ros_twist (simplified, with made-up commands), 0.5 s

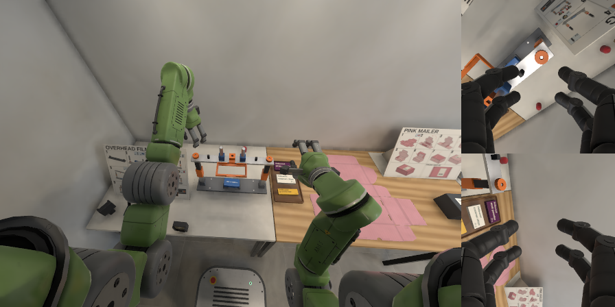R 458 -196 1250, 87 -1 -50, 50 2 87, 45, tips 18 -31 147, 18 31 147, -18 31 147, -18 -30 147. L 575 189 1179, 0 -1 -100, 67 74 -1, 46, tips 19 31 147, 18 -31 147, -18 -31 147, -18 31 147. Base. Camera 110 6 1662, 63 4 -77, 7 -100 0

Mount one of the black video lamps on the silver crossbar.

right_twist: {linear: {x: 0.000, y: 0.000, z: 0.000}, angular: {x: 0.00, y: 0.00, z: 0.00}}
right_gripper: {position: 0.046}
right_thumb: {thumb_x: 0.000, thumb_y: 0.000, thumb_z: 0.000}
right_index: {index_x: 0.000, index_y: 0.000, index_z: 0.000}
right_middle: {middle_x: 0.000, middle_y: 0.000, middle_z: 0.000}
right_ring: {ring_x: 0.000, ring_y: 0.000, ring_z: 0.000}
left_twist: {linear: {x: -0.033, y: 0.216, z: -0.028}, angular: {x: 0.00, y: 0.00, z: 0.08}}
left_gripper: {position: 0.046}
left_thumb: {thumb_x: 0.000, thumb_y: 0.000, thumb_z: 0.000}
left_index: {index_x: 0.000, index_y: 0.000, index_z: 0.000}
left_middle: {middle_x: 0.000, middle_y: 0.000, middle_z: 0.000}
left_ring: {ring_x: 0.000, ring_y: 0.000, ring_z: 0.000}
cmd_vel: {linear: {x: 0.000, y: 0.000}, angular: {z: 0.000}}
